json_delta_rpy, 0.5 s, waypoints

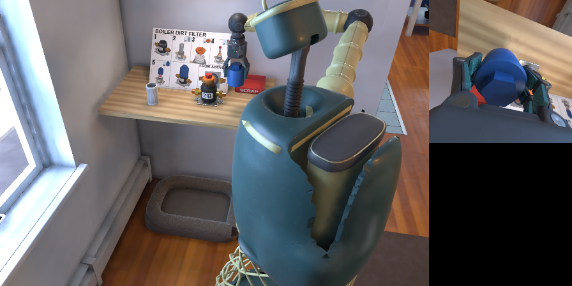R 610 -386 190, 1 0 -100, 81 58 1, 78. Base. Camera -448 789 987, 57 -56 -60, -70 -71 0

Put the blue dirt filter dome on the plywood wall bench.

{"arm": {"position": {"x": -61.9, "y": -16.0, "z": -74.6}, "rotation": {"roll": 0.0, "pitch": 0.8, "yaw": -32.3}, "grip": 0.61}}
